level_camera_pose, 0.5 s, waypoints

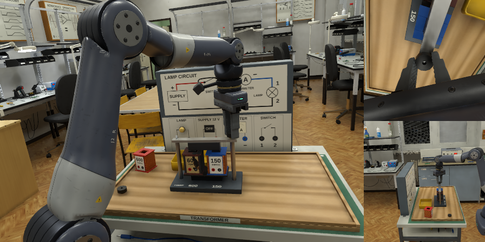R 116 256 733, 0 100 1, -33 -1 94, 27. Camera 1294, -3 27 96, 99 10 0
R529564433500600501467499594027

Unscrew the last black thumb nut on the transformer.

R529564433500600501401500511025
